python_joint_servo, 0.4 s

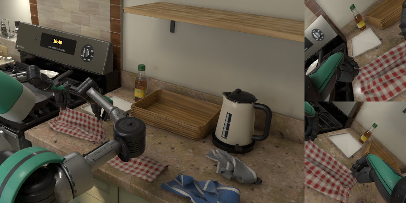R joints 106 16 -87 86 -121 72 -114, 602 73 996, 8 8 -99, 98 17 9, 0, tips 16 48 121, 25 55 126, 3 52 124, -13 48 121, -28 50 109. L joints 104 68 -86 107 67 -64 48, 592 275 987, 9 -7 -99, -99 -5 -9, 0, tips 17 -47 121, 23 -59 126, 4 -53 124, -12 -51 122, -28 -53 110. Torso joints 202. Base. Camera -308 -752 1638, 77 48 -42, 54 -84 4
right.servo_j([1.849, 0.275, -1.511, 1.495, -2.109, 1.261, -1.994])
right.gripper.move(0.000)
right.move_thumb(0.016, 0.048, 0.121)
right.move_index(0.025, 0.055, 0.126)
right.move_middle(0.003, 0.052, 0.124)
right.move_ring(-0.013, 0.048, 0.121)
right.move_little(-0.028, 0.050, 0.109)
left.servo_j([1.823, 1.180, -1.502, 1.861, 1.164, -1.117, 0.841])
left.gripper.move(0.000)
left.move_thumb(0.017, -0.047, 0.121)
left.move_index(0.023, -0.059, 0.126)
left.move_middle(0.004, -0.053, 0.124)
left.move_ring(-0.012, -0.051, 0.122)
left.move_little(-0.028, -0.053, 0.110)
torso.move(0.202)
base.move(0.000, 0.000, 0.000)

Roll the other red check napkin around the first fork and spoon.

right.servo_j([1.858, 0.320, -1.512, 1.609, -2.138, 1.286, -1.924])
right.move_thumb(0.019, 0.068, 0.111)
right.move_index(0.020, 0.037, 0.118)
right.move_middle(0.004, 0.046, 0.121)
right.move_little(-0.027, 0.051, 0.109)
left.servo_j([1.821, 1.242, -1.488, 1.946, 1.156, -1.104, 0.836])
left.move_thumb(0.018, -0.067, 0.111)
left.move_index(0.020, -0.041, 0.118)
left.move_middle(0.005, -0.047, 0.121)
